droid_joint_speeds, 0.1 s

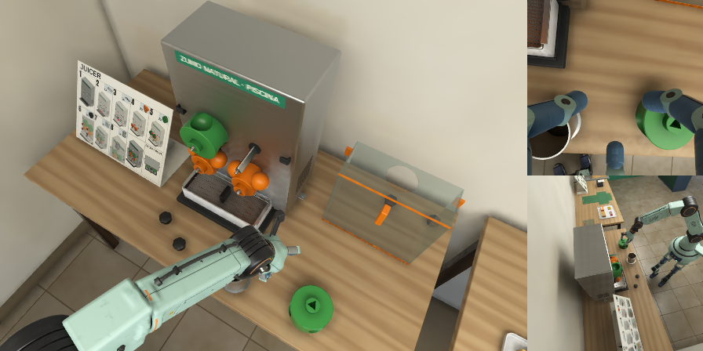R joints 39 24 89 14 35 91, 481 -387 219, 33 -23 -92, -73 -68 -10, 58, tips 0 -37 146, 32 18 146, -32 19 147. Torso joints 198. Base. Camera 162 -371 1095, 53 4 -84, 10 -99 2

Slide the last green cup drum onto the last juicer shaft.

[0.33, 0.54, -0.78, -0.17, 0.95, -0.04, 0.59, 0.000, 0.000, 0.000, 0.000, 0.000, 0.000, 0.000, 0.000, 0.000, 0.000, 0.000, 0.000, 0.00]
